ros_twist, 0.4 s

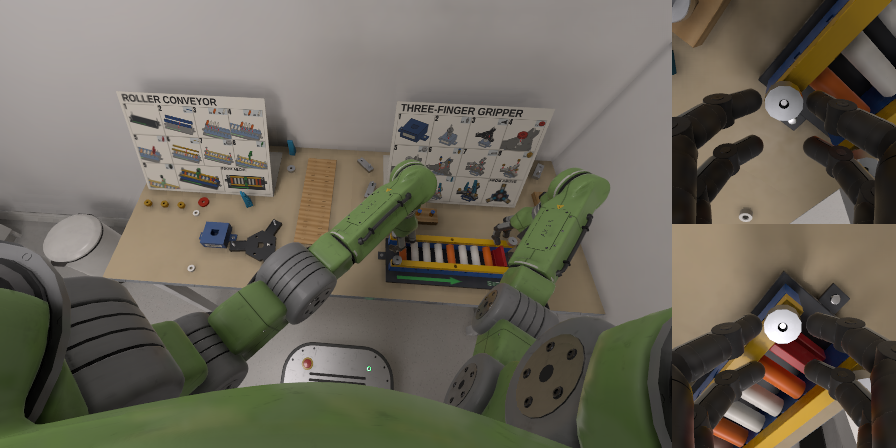R 458 -444 79, 0 0 -100, -75 -66 0, 29, tips 19 -22 147, 18 23 147, -18 22 146, -18 -22 147. L 457 -123 77, 0 0 -100, -76 -65 0, 29, tips 18 22 146, 18 -23 147, -18 -23 147, -18 23 147. Base. Camera 98 3 805, 47 4 -88, 8 -100 0

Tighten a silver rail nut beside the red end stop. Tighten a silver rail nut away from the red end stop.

right_twist: {linear: {x: 0.000, y: 0.000, z: 0.000}, angular: {x: 0.00, y: 0.00, z: 0.00}}
right_gripper: {position: 0.004}
right_thumb: {thumb_x: 0.000, thumb_y: 0.053, thumb_z: -0.026}
right_index: {index_x: 0.000, index_y: -0.077, index_z: -0.042}
right_middle: {middle_x: 0.000, middle_y: -0.078, middle_z: -0.038}
right_ring: {ring_x: 0.000, ring_y: 0.078, ring_z: -0.041}
left_twist: {linear: {x: 0.000, y: 0.000, z: 0.000}, angular: {x: 0.00, y: 0.00, z: 0.00}}
left_gripper: {position: 0.007}
left_thumb: {thumb_x: 0.000, thumb_y: -0.012, thumb_z: -0.001}
left_index: {index_x: 0.000, index_y: 0.016, index_z: -0.002}
left_middle: {middle_x: 0.000, middle_y: 0.019, middle_z: -0.002}
left_ring: {ring_x: 0.000, ring_y: -0.013, ring_z: -0.002}
cmd_vel: {linear: {x: 0.000, y: 0.000}, angular: {z: 0.000}}
